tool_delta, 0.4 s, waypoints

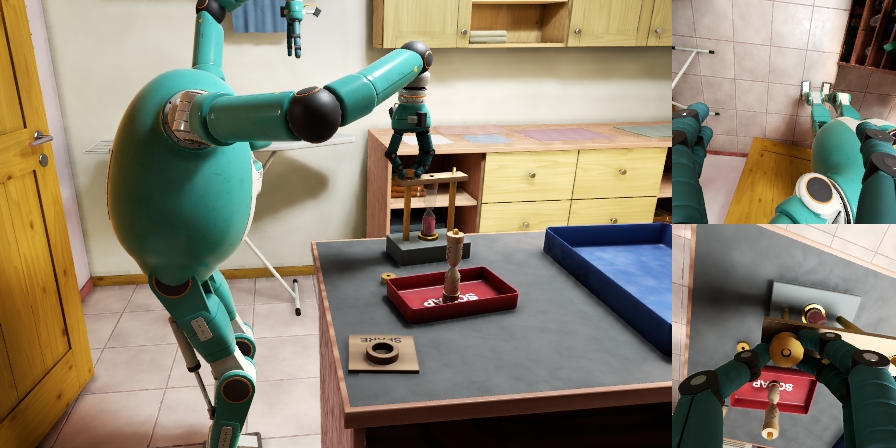R 158 287 1137, 0 100 1, 89 0 46, 19, tips 0 -18 145, 12 19 146, -12 17 146. L -126 58 1737, 0 100 0, 16 0 -99, 126, tips 0 75 145, 12 -74 147, -12 -74 147. Base. Camera 1355, 0 34 94, 100 1 0

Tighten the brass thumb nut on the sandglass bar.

R501501500500500583485t500514494i500488496m500491497
